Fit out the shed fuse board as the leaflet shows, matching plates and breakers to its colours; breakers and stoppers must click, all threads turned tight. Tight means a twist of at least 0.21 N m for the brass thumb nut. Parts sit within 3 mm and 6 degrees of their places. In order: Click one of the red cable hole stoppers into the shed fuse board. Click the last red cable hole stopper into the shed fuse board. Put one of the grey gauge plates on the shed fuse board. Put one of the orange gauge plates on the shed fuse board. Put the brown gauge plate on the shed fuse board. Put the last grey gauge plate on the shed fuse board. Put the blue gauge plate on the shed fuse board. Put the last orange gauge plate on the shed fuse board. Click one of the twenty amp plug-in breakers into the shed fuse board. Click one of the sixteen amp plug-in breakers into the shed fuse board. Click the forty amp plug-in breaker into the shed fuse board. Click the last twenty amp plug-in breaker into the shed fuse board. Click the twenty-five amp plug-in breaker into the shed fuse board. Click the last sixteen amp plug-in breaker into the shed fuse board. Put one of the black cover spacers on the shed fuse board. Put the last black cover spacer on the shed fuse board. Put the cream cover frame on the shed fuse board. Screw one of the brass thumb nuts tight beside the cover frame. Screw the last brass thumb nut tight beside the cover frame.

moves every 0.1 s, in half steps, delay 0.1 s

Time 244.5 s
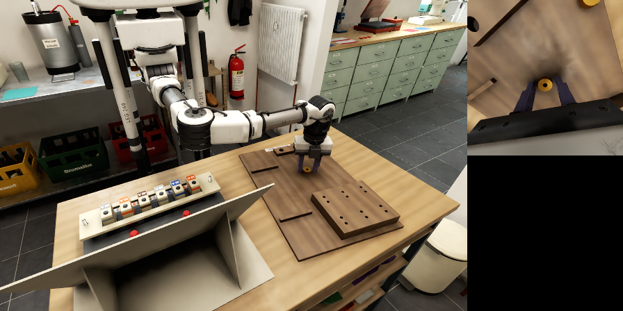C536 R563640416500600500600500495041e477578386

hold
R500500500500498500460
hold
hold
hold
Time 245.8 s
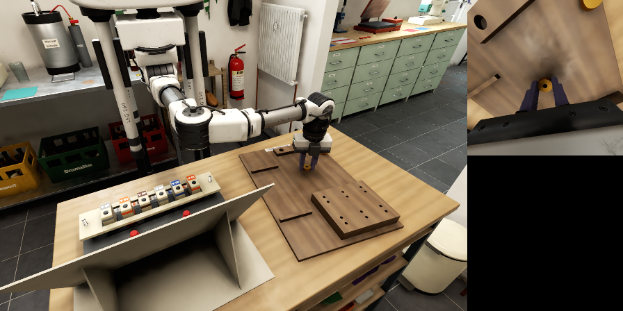C536 R561636416500600500600500499027e476576385

R425462472502464501500
R422474474500462500500
R422480476500462500500
R424478474500462500500
R422478474499462502500e422484490
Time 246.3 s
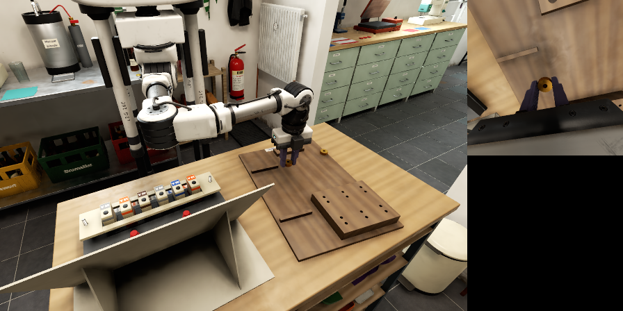C536 R541626409501600500595499531027e456572379

R422480474499462502500e419484491
R422478474500462500500e418492495
R424478474500464500500e417492499
R424482476500464500500
R422480476501462502500
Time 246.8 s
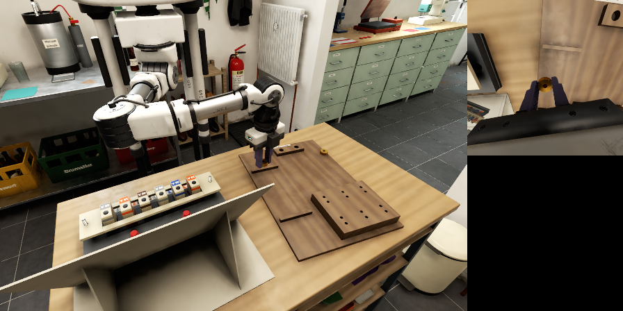C536 R521621402501600500579500562027e434569377

R422476474501462502500
R424478474500462500500e418500516
R422480474500464500500e417498522
R422482474500464500500e418502524
R424486474500462500500e421512527
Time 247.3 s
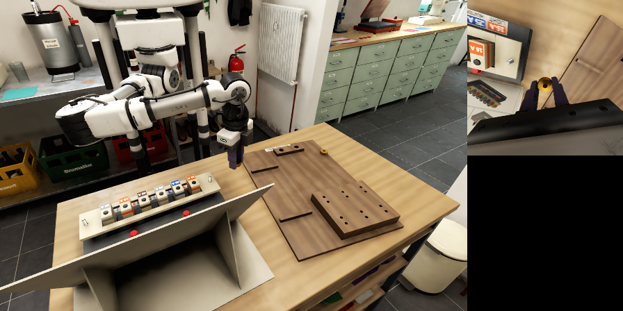C536 R497615395500600500550500587027e407571382

R428494475500464500500
R443512482500472500500
R462522487499482502500
R481520494499492502500
hold
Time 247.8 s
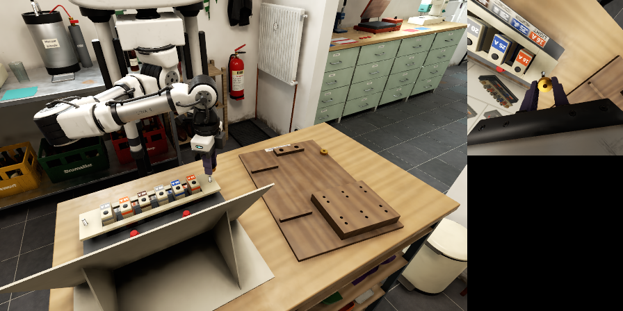C536 R482616390500600500526500597026e394576388

R500500500500500500500
hold
R502500499e500492500
R503508497501500502500
R505514497503500503500
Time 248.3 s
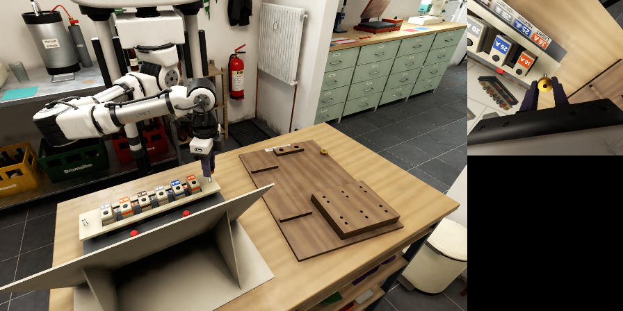C536 R482617390500600501526499597026e394575388

R504516499503500503500
R502512499
R500510500
R500510500
R500512500
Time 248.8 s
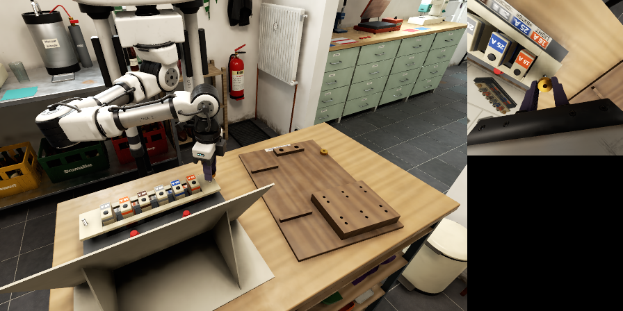C536 R483620389498600502526499597026e395576387

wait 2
R500500500e500492500
R502490501e498478499
R502488501e498476499
R500492500
hold
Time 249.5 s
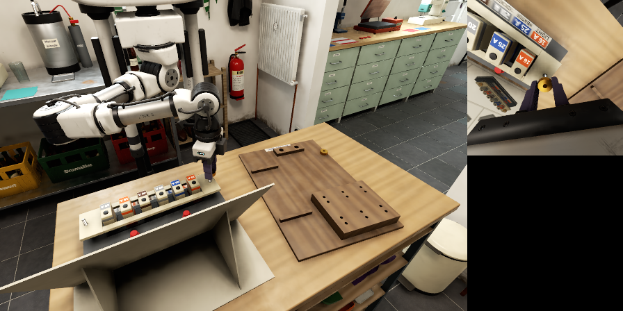C536 R483618389498600502525498597026e395573387

hold
R499504502498500499500
R499510504496500499500
R499512502
R500512500
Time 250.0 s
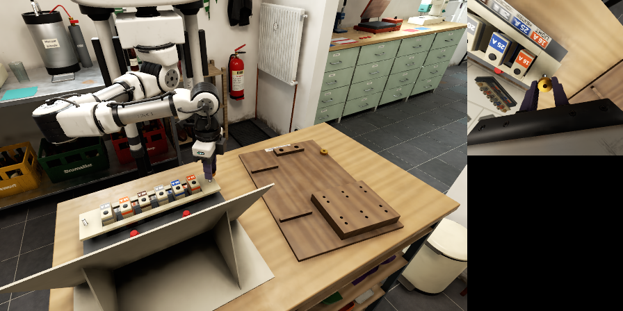C536 R483619390498600501526500597026e394573387

R500510500
hold
hold
R500498500
R500488500
R500486500
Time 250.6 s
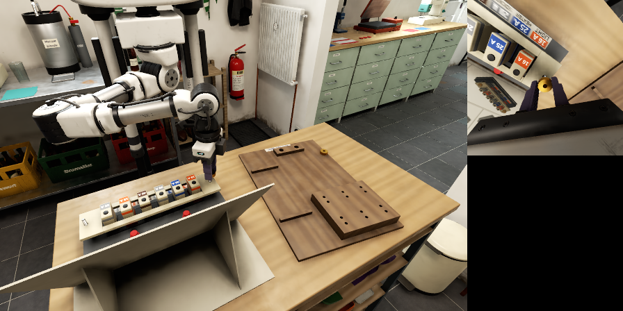C536 R483619390498600501526500597026e394573387

hold
hold
R500500500
hold
R499506502
R500512500498500499500
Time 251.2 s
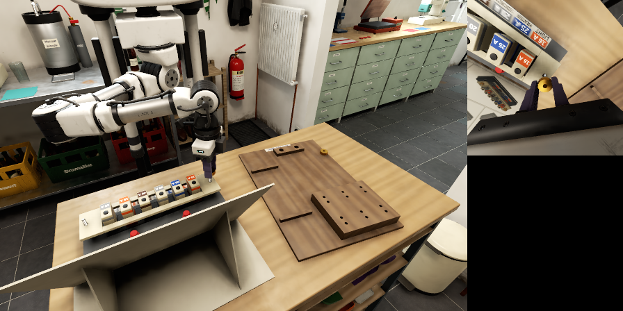C536 R483618390498600501526500597026e395572387

R500514500
R500512500
R500510500
hold
hold
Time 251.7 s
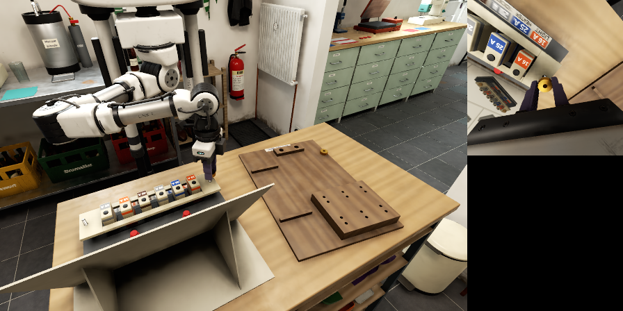C536 R483620390499600499525501597026e394573387

R500498500
R499488502
R500486500
hold
hold
hold
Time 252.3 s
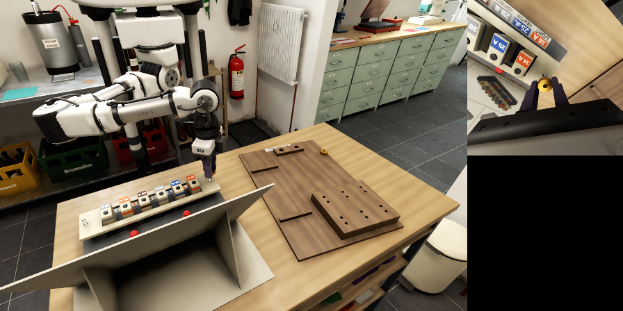C536 R483618390499600500526501597026e394573387

R498508499
R496514499
R498514499
R500512500
hold
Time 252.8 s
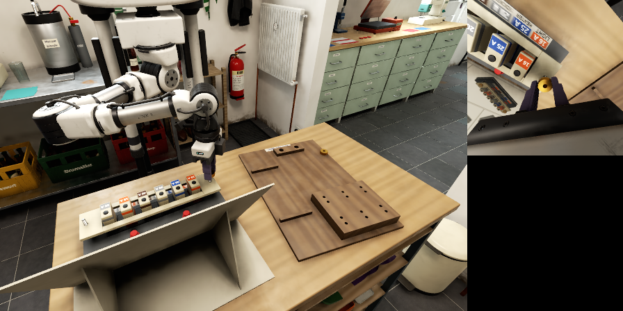C536 R483620390499600500525500597026e394574388

R500510500
hold
hold
R500498500e496496501
R500488500e500488500
R500488500e500488500
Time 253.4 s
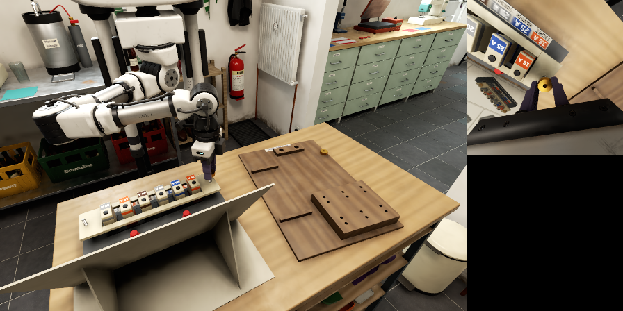C536 R483619390499600500525500597026e394574388

hold
R500498500
hold
R500500500
R502506501
R504512501
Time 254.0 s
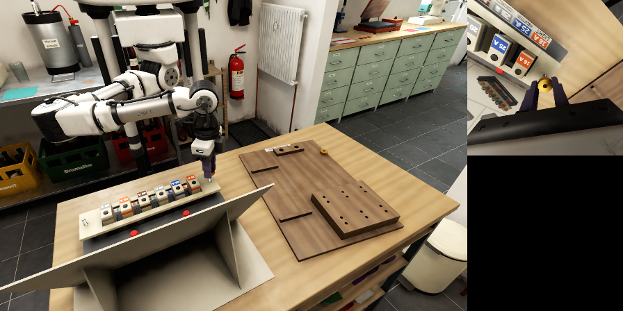C536 R483618390499600500525500597026e394572388

R502514501
R500512500
R500510500
hold
hold
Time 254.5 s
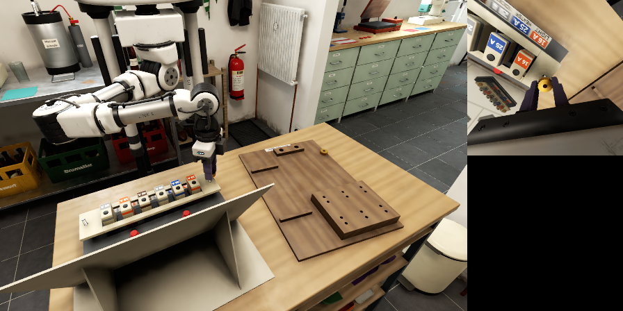C536 R483620390499600499526501597026e394573387

R500498500
R500488500
R499486502
hold
hold
hold
